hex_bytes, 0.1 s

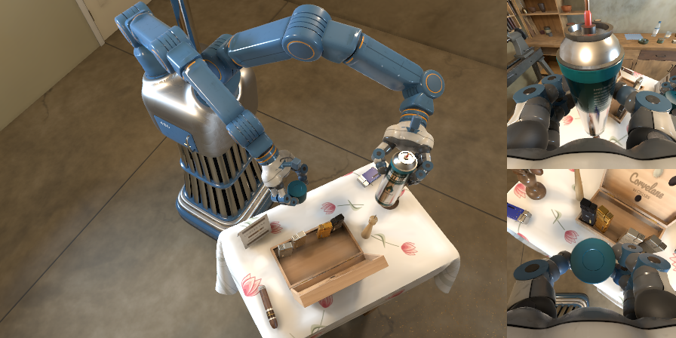R 45 855 449, 55 74 -38, -57 0 -82, 43, tips 0 -33 115, 16 33 117, -15 33 117. L 276 731 420, -37 26 -89, -93 -1 38, 45, tips 0 36 115, 15 -32 117, -15 -32 117. Camera 1932, -7 85 52, 100 8 0

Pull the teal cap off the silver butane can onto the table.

7707F68D47FD7FA807BF580080080080080080080080080082B70289D8D580B7C1BC9800800800800800800800800800
